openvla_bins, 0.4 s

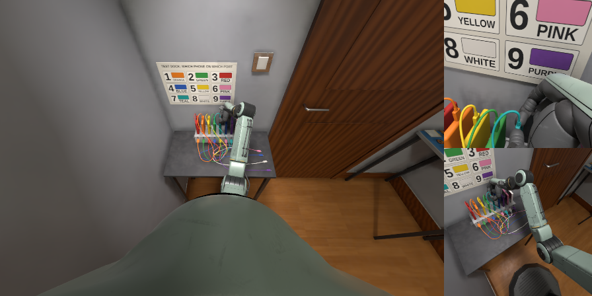R -12 -177 897, -50 43 75, 8 -84 54, 0, tips 24 42 129, 25 68 131, 8 54 76, -14 51 67. Base. Camera 1573, 0 -58 -82

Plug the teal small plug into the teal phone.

127 131 133 128 128 128 0 127 128 129 128 128 128 128 128 128 128 128 128 128 128 128
